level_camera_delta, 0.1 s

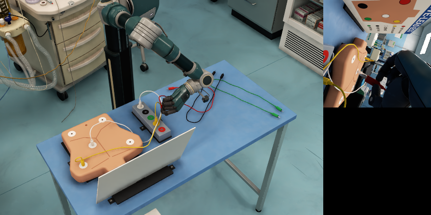R -16 1172 1223, -90 42 12, -13 0 -99, 1, tips 18 36 106, 19 57 107, 7 45 63, -10 43 56, -22 42 51. Base. Camera 1340, -1 69 72, 100 1 0

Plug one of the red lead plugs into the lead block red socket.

R497540488500484507499t503523486i505479484m500500500r500500500l500500500 B500500500
